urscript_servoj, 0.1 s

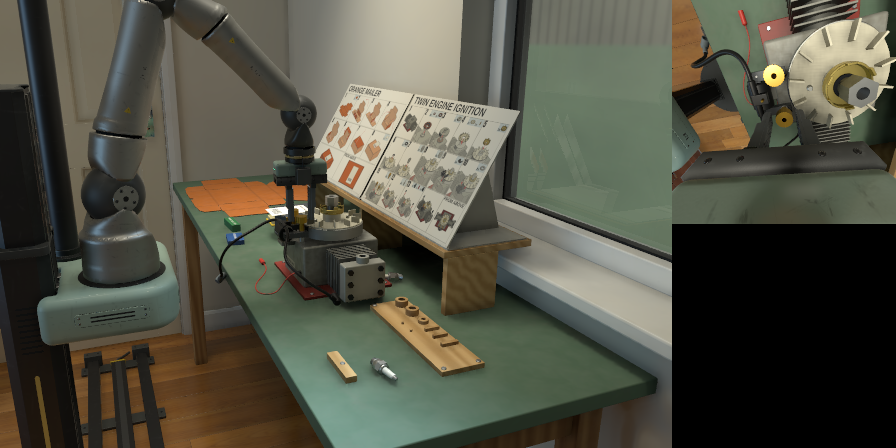R joints -22 12 -18 125 5 44 97, 425 39 167, 0 0 -100, 99 -10 0, 34. Torso joints 489. Base. Camera 42 -1212 539, 33 90 -29, 94 -35 0
servoj([-0.3837, 0.2017, -0.3089, 2.1862, 0.0881, 0.7623, 1.6921])
rq_move(177)
set_torso([0.489])
set_base([0.000, 0.000, 0.0000])

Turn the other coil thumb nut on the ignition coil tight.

servoj([-0.3121, 0.1980, -0.2311, 2.1859, 0.0669, 0.7616, 1.2060])
set_base([0.000, 0.000, -0.0001])
